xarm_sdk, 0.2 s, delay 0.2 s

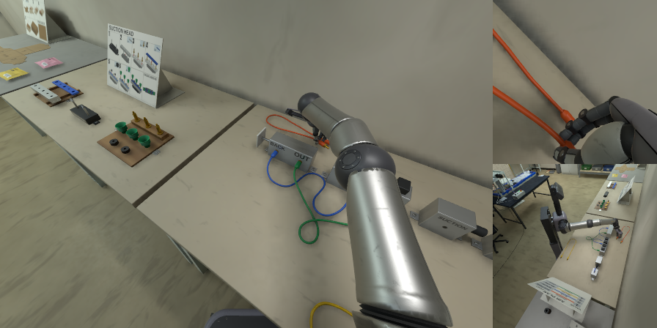R 678 -275 895, -13 -9 -99, 57 -82 0, 8, tips 13 26 104, 19 45 104, 6 50 105, -8 34 51. Base. Head 0 49. Camera 130 -1 1384, 66 0 -75, 0 -100 0
arm.set_servo_cartesian([678.3, -274.8, 894.7, 179.8, 9.0, 34.5])
arm.set_gripper_position(85)
arm.move_thumb(13.1, 26.5, 104.4)
arm.move_index(19.5, 44.6, 104.5)
arm.move_middle(5.7, 49.5, 105.5)
arm.move_ring(-8.2, 33.9, 50.7)
base.move(0.0, 0.0, 0.0)
head.move(0.1, 48.7)

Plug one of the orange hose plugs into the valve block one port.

arm.set_servo_cartesian([678.0, -274.4, 996.1, 179.9, 9.0, 34.6])
arm.set_gripper_position(0)
arm.move_thumb(13.2, 33.7, 102.4)
arm.move_index(19.0, 41.5, 103.5)
arm.move_middle(5.0, 44.1, 102.8)
arm.move_ring(-8.2, 34.9, 48.7)
base.move(-0.2, 0.1, 0.0)
head.move(0.2, 48.7)
